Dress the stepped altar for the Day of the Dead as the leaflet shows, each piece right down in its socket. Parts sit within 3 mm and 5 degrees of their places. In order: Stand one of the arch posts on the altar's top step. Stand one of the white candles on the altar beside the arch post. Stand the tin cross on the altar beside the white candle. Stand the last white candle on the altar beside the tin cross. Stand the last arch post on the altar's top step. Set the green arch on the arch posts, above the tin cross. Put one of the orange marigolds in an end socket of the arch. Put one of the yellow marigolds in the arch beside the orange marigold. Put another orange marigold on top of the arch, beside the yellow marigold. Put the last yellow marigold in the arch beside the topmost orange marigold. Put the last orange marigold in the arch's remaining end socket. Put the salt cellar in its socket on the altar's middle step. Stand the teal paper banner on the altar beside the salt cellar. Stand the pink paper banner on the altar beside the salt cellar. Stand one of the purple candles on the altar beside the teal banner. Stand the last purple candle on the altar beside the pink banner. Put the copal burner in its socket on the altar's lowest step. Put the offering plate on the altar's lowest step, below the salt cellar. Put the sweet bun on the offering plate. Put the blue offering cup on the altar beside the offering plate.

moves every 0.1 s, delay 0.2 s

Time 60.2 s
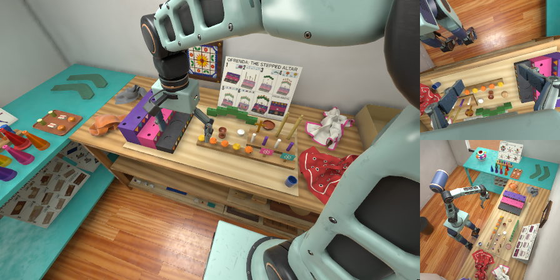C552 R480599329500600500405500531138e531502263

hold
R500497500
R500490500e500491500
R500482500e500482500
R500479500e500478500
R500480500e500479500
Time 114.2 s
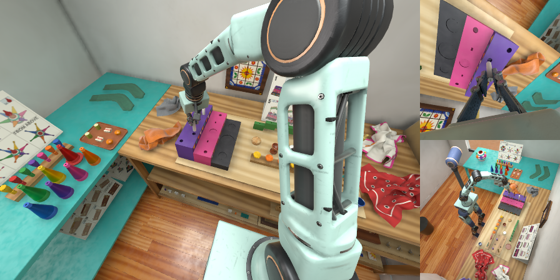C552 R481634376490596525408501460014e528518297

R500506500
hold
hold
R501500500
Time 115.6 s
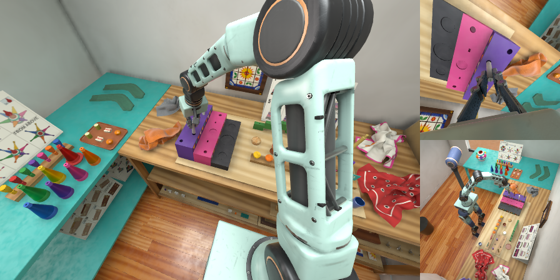C552 R481638376489596525408501460015e527519299

R499505500
R500506500
R500509500
R500511499
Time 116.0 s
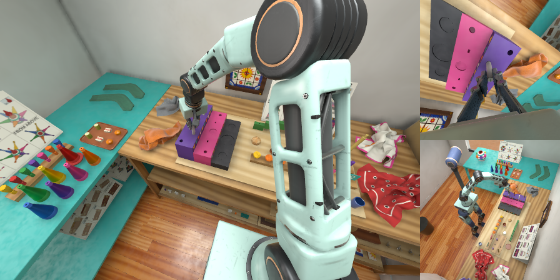C552 R481640376489596525408501460015e527520300

R500508500
R500503500
hold
hold
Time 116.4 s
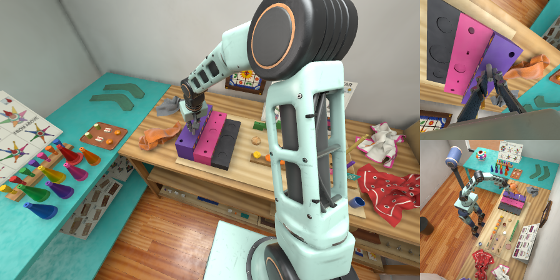C552 R480642376489596526408501460014e526521301

hold
R500502500500500500517
hold
hold
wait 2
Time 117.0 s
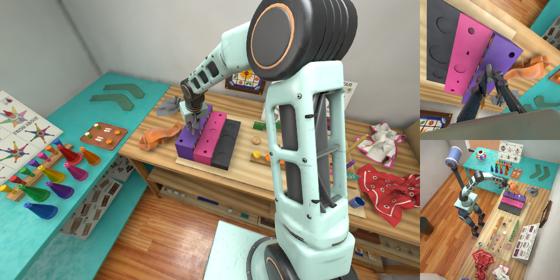C552 R480643376489596526408501460031e526521301

hold
R501496500
R502491498
R503485495
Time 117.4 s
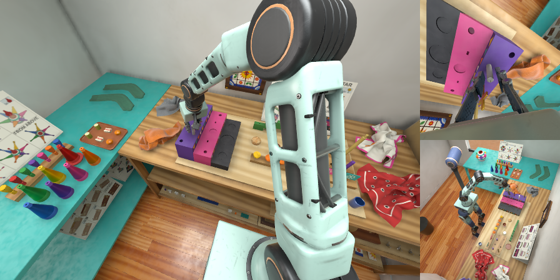C552 R481642376489596526408501460032e526521301

R504480494
R512479493
R525485491
R538491491499503500500
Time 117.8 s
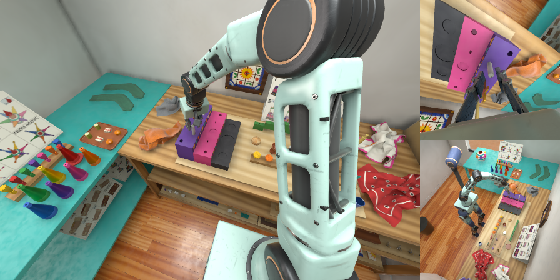C552 R485634373489596526408501460032e529516295

R548494491499506500500
R552497490500508500500
R553499490501509500500
R552500491500510500500
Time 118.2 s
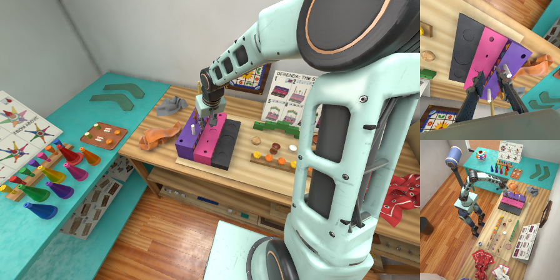C552 R506632369491596527405500468032e537511288

R553500492500511500500
R555501492500512500500
R553502491500512500500
R553503492500512499500
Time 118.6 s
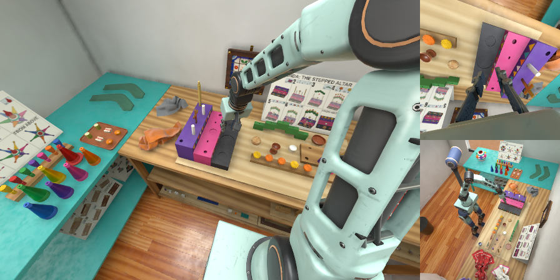C552 R526632365495596529402500483032e544507281

R554504492500513499500
R554504492500514500500
R554503492501514500500
R554504492501514499500
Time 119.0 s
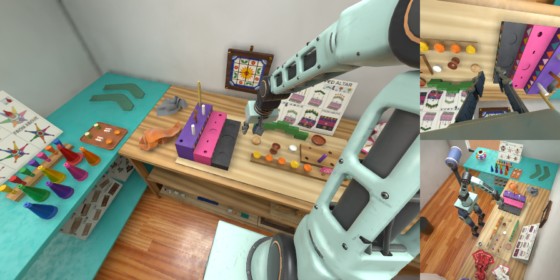C552 R549633362500596530400500502032e549506277

R554505492500514499500
R554505493500514499500
R553505494501513499500
R553505493501513499500
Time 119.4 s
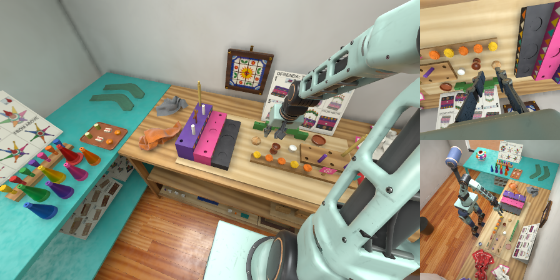C552 R573635358507595530403500523032e554507277

R553506493501514499500
R553506494501514499500
R553507494500513499500
R554507495500513499500
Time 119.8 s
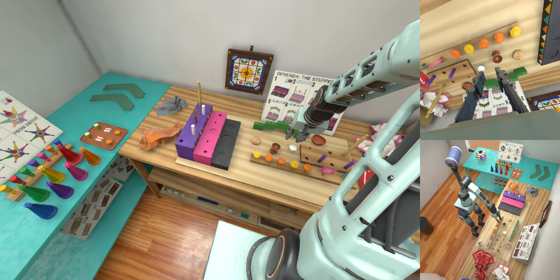C552 R599638355514595529411500545032e561509279

R554507495501513499500
R553507495501512499500
R553508495501511499500
R553509496500510499500
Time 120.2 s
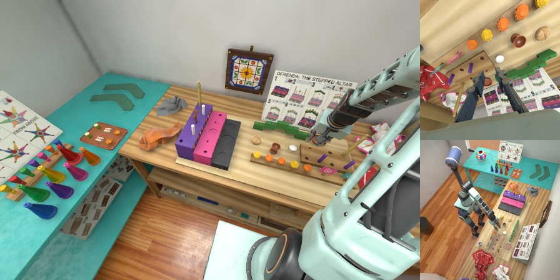C552 R623641353520595526420500561032e570514283

R553510497500510499500
R552511498501509499500
R552512499501508499500
R552513501501506499500
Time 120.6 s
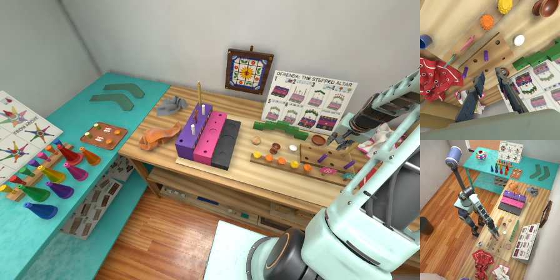C552 R643645352523594523429500570032e581522287

R549516504
R542518508500501499500
R531519513
R520518515
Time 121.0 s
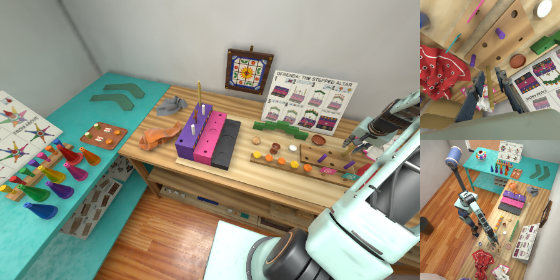C552 R666653354524595522433500574032e594534291

R514515513
R510511509
R507507507
R504503504
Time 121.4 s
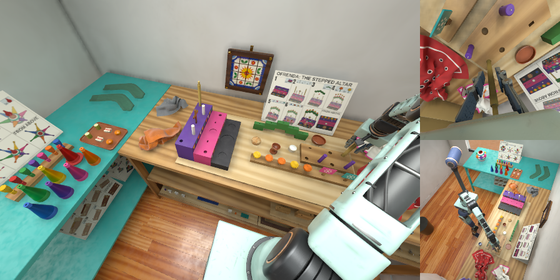C552 R672659358525594522433500574032e599544295

hold
R500500501
hold
hold
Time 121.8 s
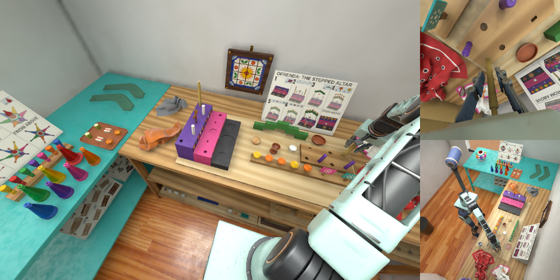C552 R673660359525594522433501574032e600546296

hold
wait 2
R500500500500500500468
hold
hold
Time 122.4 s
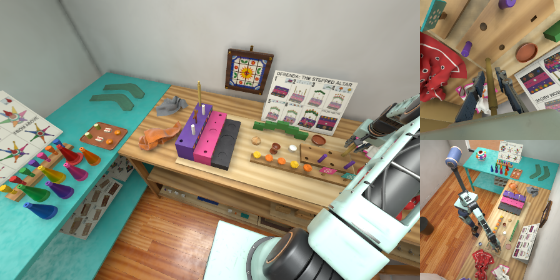C552 R673660359525594522433501574027e599546296

hold
hold
hold
R500496500
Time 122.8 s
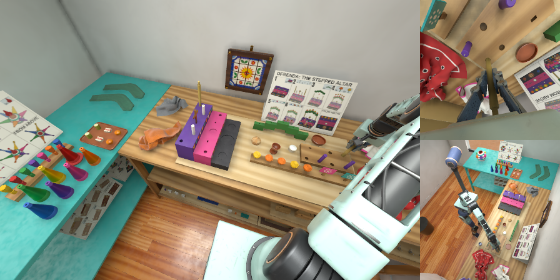C552 R673660359525594522433501574015e599546296

R500491500
R499483500
R496476500e495485492
R485471500500499500500
R470472500500498500500
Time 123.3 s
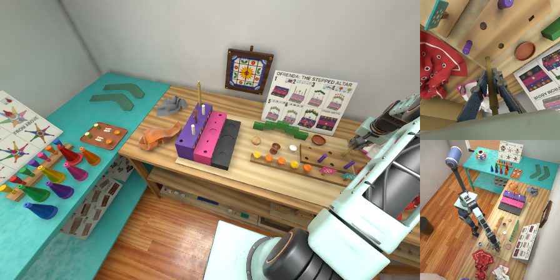C552 R672655359525594522433501574015e598542294

R457474501500496500500
R452479501499493501500
R450483501499491501500
R448486502500491501500
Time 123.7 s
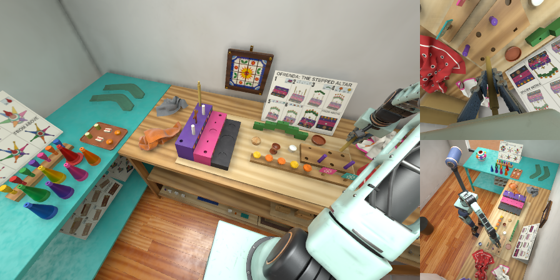C552 R658643360525594524429501571015e588528290

R447487502500490501500
R448488501499489501500
R448489502499489501500
R447490502500489501500
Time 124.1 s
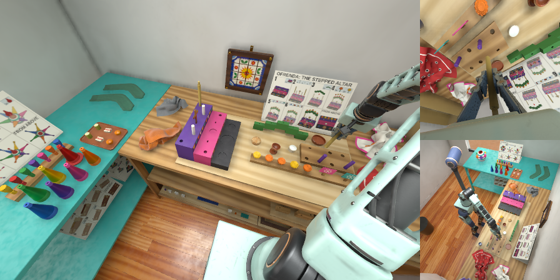C552 R633636360520594528419501558015e577518285

R448490502500488501500
R447491502500488501500
R448492502499488500500
R447492501499487500500
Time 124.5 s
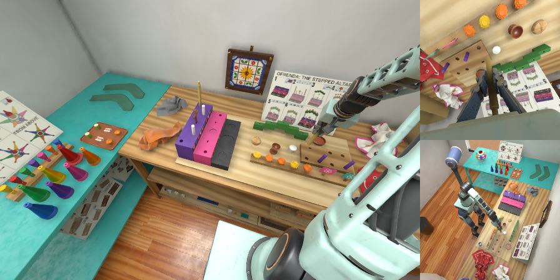C552 R612632361516594531411500545015e567511279

R447492501500487501500
R447493501500486501500
R446493502500486501500
R446494502499487501500
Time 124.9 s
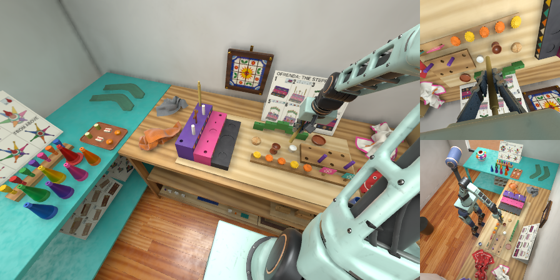C552 R586628362509594533403501524015e559507274

R447494502499487501500
R446494501500486500500
R446494501500486500500
R446495501500487501500
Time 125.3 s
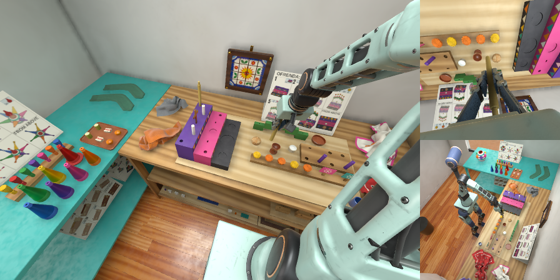C552 R563625362502594534400501504015e552504271

R447495502500487501500
R447496502500487501500
R446496502500488501500
R447496501500488501500
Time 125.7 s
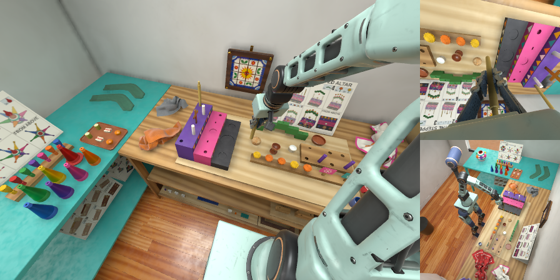C552 R539623363495594533401500484015e548504271

R446497501500488500500
R447497501500489500500
R446497502500490501500
R447498501500490501500
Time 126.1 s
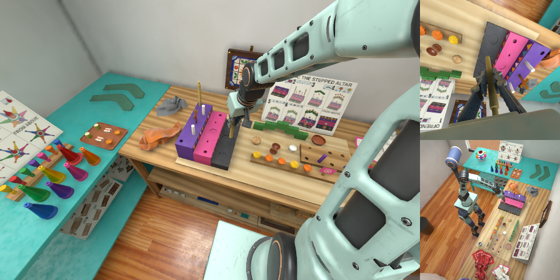C552 R515622364490594532406501467015e543504274

R446499501500491501500
R447499501501491501500
R447501501500493500500
R446502501500495500500
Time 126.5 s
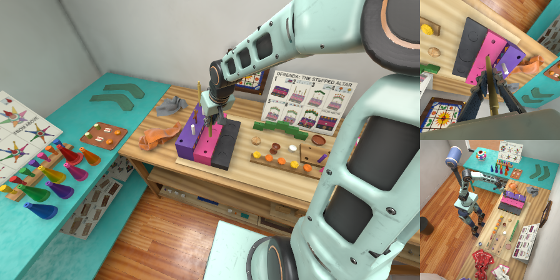C552 R492621364485594530411500454015e538506279

R450504501
R456507501501499501500e483511516
R470510501
R485513500
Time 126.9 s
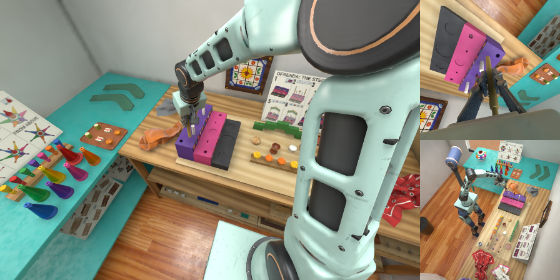C552 R473622365484594529413501450015e529511287

R495513500
R499509500
R500506500
hold
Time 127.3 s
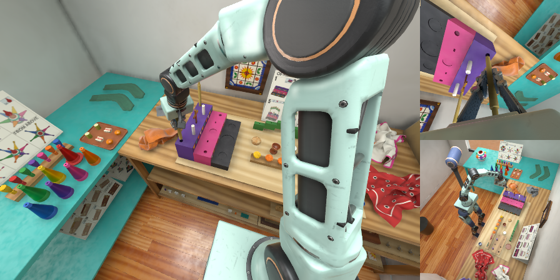C552 R466628365483594530413500450015e527513290

hold
hold
hold
hold
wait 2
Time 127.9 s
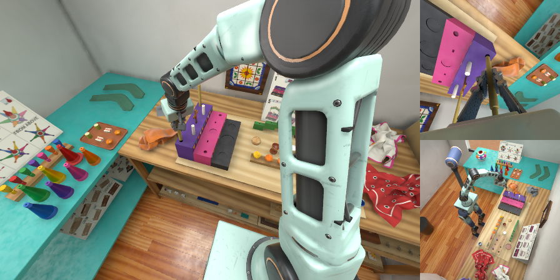C552 R466629365483594530413500450015e526513290

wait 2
R501502499
R501503499
R500504500
R500505500
R500505500
R500506500
